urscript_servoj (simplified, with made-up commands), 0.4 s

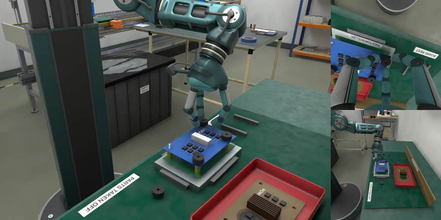R joints -33 29 56 -35 -103 -65, 464 179 86, 0 1 -100, -9 100 1, 36, tips 0 -26 152, 23 13 152, -23 13 153. Torso joints 825. Base. Camera 928 -242 428, -75 49 -46, 55 84 0
servoj([-0.5785, 0.4985, 0.9825, -0.6137, -1.8009, -1.1267])
rq_move(193)
set_thumb([0.000, -0.026, 0.152])
set_index([0.023, 0.013, 0.152])
set_middle([-0.023, 0.013, 0.153])
set_torso([0.825])
set_base([0.000, 0.000, 0.0000])

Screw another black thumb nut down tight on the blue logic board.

servoj([-0.5890, 0.2768, 1.3369, -0.6531, -1.3582, -1.8959])
set_index([0.022, 0.013, 0.152])
set_base([0.000, 0.000, -0.0002])
